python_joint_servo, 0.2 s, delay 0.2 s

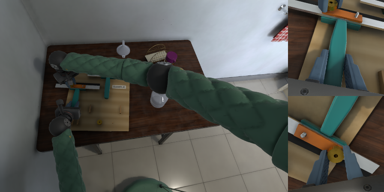R joints 54 2 -72 44 -126 75 -151, 906 59 52, 0 0 -100, -20 98 0, 26. L joints 5 3 -10 86 -148 40 -36, 795 92 28, 70 -43 -57, -53 -85 0, 28. Torso joints 926. Base. Camera 307 61 906, 34 -34 -88, -53 -84 12
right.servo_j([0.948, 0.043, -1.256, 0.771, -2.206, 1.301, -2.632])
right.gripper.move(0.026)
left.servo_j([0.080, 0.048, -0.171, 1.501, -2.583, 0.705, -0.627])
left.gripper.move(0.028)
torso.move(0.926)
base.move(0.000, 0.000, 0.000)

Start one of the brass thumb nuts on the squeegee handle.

right.servo_j([0.909, 0.024, -1.146, 0.761, -2.306, 1.333, -1.736])
right.gripper.move(0.000)
left.servo_j([0.081, 0.051, -0.174, 1.499, -2.575, 0.704, -0.632])
left.gripper.move(0.000)
torso.move(0.927)
